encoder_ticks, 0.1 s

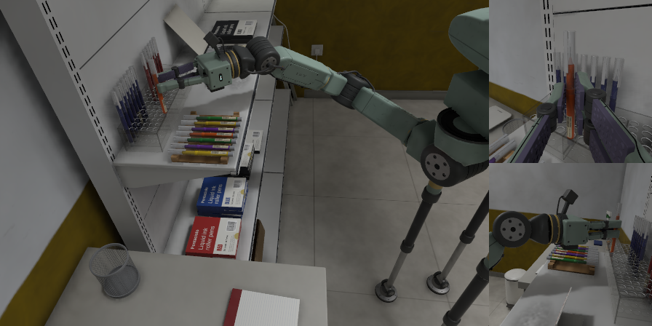R joints 74 89 -57 98 -103 35 15, 875 -179 348, 97 26 -1, 26 -97 -1, 10. Torso joints 589. Base. Camera 786 532 728, -8 -73 -68, -98 17 -7
2893,3063,1404,3168,872,2449,2223,10,589,0,0,2048

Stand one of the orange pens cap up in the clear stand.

2896,3056,1400,3174,865,2446,2225,8,589,0,0,2048
